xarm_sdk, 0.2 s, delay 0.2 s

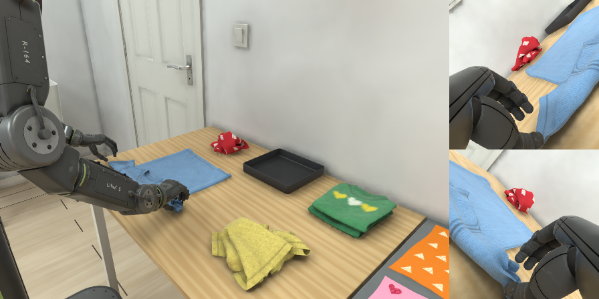R 335 -202 792, 40 20 -89, 80 40 45, 23, tips 13 21 104, 17 57 106, 3 57 105, -10 57 102, -23 59 92. L 314 212 794, 43 -16 -89, -83 32 -46, 23, tips 13 -22 104, 18 -57 105, 3 -57 105, -10 -57 102, -23 -59 92. Base. Camera -44 -885 1311, 58 70 -42, 77 -64 -1
right.set_servo_cartesian([335.3, -201.7, 792.3, 153.3, -0.1, 116.3])
right.set_gripper_position(245)
right.move_thumb(12.6, 21.4, 104.4)
right.move_index(17.5, 57.2, 105.5)
right.move_middle(3.1, 57.3, 105.2)
right.move_ring(-10.2, 57.4, 102.0)
right.move_little(-23.4, 59.2, 92.2)
left.set_servo_cartesian([314.0, 211.7, 794.0, -152.9, 0.1, -111.3])
left.set_gripper_position(243)
left.move_thumb(12.6, -21.6, 104.5)
left.move_index(17.6, -57.1, 105.4)
left.move_middle(3.2, -57.4, 105.3)
left.move_ring(-10.3, -57.1, 101.9)
left.move_little(-22.9, -59.3, 92.0)
base.move(0.0, 0.0, 0.0)

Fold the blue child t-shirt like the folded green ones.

right.set_servo_cartesian([329.5, -210.7, 799.9, 164.7, 0.1, 116.3])
right.set_gripper_position(320)
right.move_thumb(12.7, 17.7, 104.5)
right.move_index(17.4, 60.8, 105.5)
right.move_middle(3.1, 61.1, 105.2)
right.move_ring(-10.2, 61.1, 101.9)
right.move_little(-23.4, 62.4, 92.2)
left.set_servo_cartesian([308.3, 212.0, 800.8, -164.3, -0.3, -111.2])
left.set_gripper_position(319)
left.move_thumb(12.7, -17.8, 104.5)
left.move_index(17.6, -60.8, 105.4)
left.move_middle(3.2, -61.2, 105.2)
left.move_ring(-10.2, -60.9, 101.9)
left.move_little(-22.6, -63.0, 92.0)
base.move(0.1, 0.1, 0.0)
